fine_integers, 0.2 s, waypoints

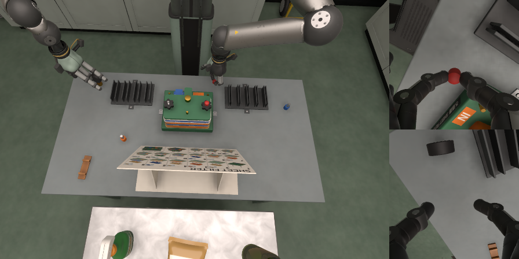R 358 -440 154, 1 0 -100, 33 95 0, 51, tips 0 -35 145, 23 102 129, 0 33 147, -23 102 130. L 278 124 59, 0 0 -100, 89 46 0, 11, tips 0 15 144, 23 -81 144, 0 -14 146, -23 -87 141. Base. Camera 869 26 906, -37 1 -93, -3 100 3
35845,-44018,15415,5170,30937,23,5061,0,-3512,14501,2303,10246,12937,0,3318,14660,-2303,10181,12995,27768,12369,5894,16249,26875,-52,1135,0,1540,14430,2303,-8109,14377,0,-1364,14646,-2303,-8732,14075,0,0,0

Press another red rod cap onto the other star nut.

35832,-44045,15409,5170,30929,21,5036,0,-3513,14504,2303,10249,12955,0,3337,14659,-2303,10370,12889,28156,11884,11248,17341,26290,-120,8,0,-279,13626,2303,-7809,14477,0,1537,13145,-2303,-8331,14275,8,6,-4
